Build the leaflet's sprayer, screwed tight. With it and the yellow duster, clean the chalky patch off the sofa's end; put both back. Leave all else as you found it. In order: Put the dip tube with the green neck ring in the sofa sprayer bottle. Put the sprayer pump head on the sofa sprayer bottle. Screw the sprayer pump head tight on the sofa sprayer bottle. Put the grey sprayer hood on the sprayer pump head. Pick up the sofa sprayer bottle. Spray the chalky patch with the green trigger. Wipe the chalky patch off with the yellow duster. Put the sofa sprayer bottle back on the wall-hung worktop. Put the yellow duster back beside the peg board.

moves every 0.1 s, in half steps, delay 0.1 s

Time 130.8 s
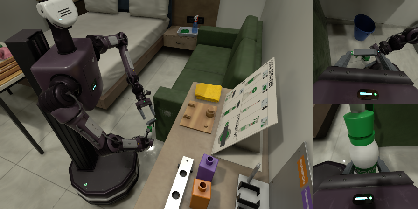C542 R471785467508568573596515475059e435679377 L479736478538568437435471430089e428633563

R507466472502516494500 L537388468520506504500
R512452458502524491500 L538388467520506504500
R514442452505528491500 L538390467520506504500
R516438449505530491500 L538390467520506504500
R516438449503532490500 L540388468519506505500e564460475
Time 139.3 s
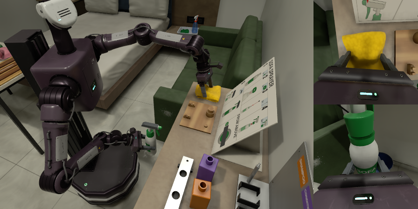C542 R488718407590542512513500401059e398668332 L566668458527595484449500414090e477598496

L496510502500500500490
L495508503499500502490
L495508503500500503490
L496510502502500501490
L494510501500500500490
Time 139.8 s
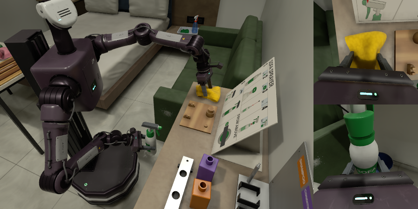C542 R488718407590542512513500401059e398668332 L566668458527595484449500414062e477598496

L493508502499500502490
L495510503500500503490
L496510502502500501490
L496508502500500500490
L496510502500500500490
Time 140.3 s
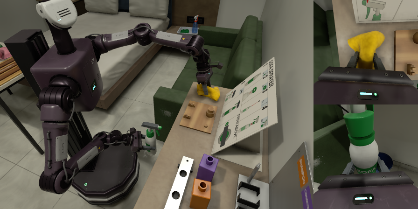C542 R488718407590542512513500401059e398668332 L566668458527595484449500414043e477597496

L496510502502500501490
L494510501500500503490
L494510501499500502490
L495510503500500500490
L495510503502500501490
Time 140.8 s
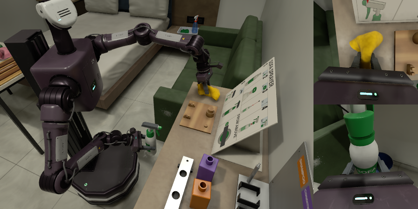C542 R488718407590542512513500401059e398668332 L566668458527595484449500414024e477597497

L496510502500500503490
L496512502500502503490
L493512502500502500490
L493512502500500500490
L495512503500500503490
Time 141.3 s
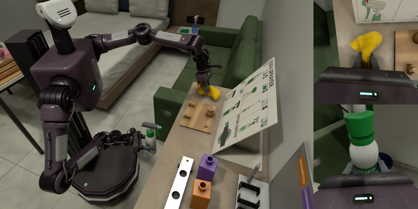C542 R488718407590542512513500401059e398668332 L566668458528595484449500414022e477597497

hold
hold
hold
L489492504
L484470507
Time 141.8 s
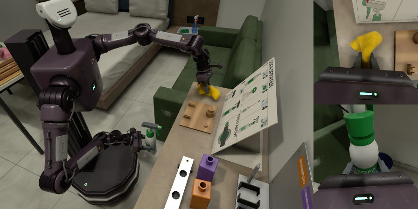C542 R488718407590542512513500401059e398668332 L566667458527595485449500414021e477597497

L480448509
L474434510498502499500
L460444514496506499500
L451464519494512498500
L442480522493516496500
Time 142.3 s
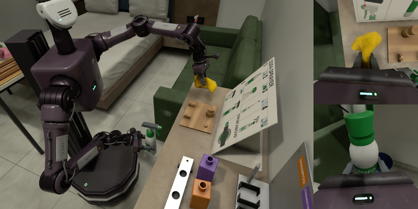C542 R488718407590542512513500401059e398668332 L558654461528594481446499416021e473589511

L437488523491518498500
L431496524491522498500
L427502523490524497500
L420506525489526494500
L415512528489526494500e445520589
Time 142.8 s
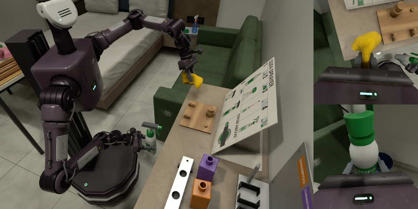C542 R488718407590542512513500401059e398668332 L539654468527591469431496427021e462591537

L413520530488522493500e437524586
L416528529490514490500
L426542530495504488500
L437556526497496487500
L452570523500484484500
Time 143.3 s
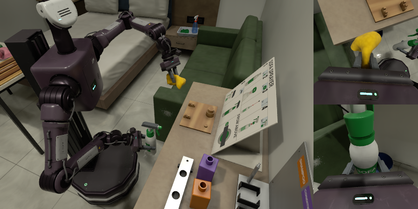C542 R488718407590542512513500401059e398668332 L520662475533586461426498433021e448597555

L467580522502474481500
L477584522504464480500
L482586522507458479500
L485586518507456479500
L488586518507454479500e534530481
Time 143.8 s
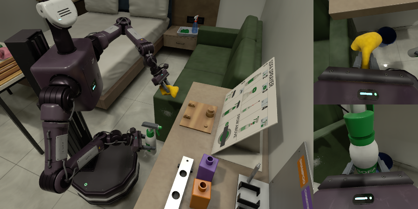C542 R488718407590542512513500401059e398668332 L512687481558579480453512413020e440610561

L485588521507452479500e547532471
L484590523508452478500
L484594526506450477500
L483598527506446477500
L481600526506446477500
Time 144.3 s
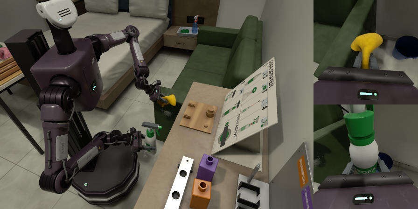C542 R488718407590542512513500401059e398668332 L508713488574566515499523403020e453624550

L478600523508446475500
L477600525506446477500
L474598525505448478500
L475592524507452479500
L478584523505456481500
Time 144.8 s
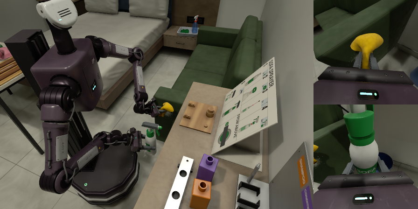C542 R488718407590542512513500401059e398668332 L502741494569549553548524416019e455654531

L483572527504464485500
L489562532503472490500
L498548537501484493500
L504536542500492497500
L508528543
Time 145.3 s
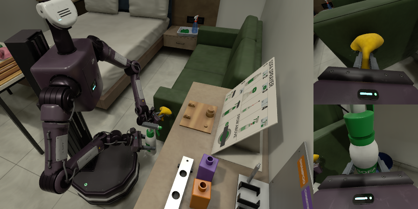C542 R488718407590542512513500401059e398668332 L500757503560541568567521429019e451665522

L510526542498498499500
L508520535
L504512524
L501506514
hold
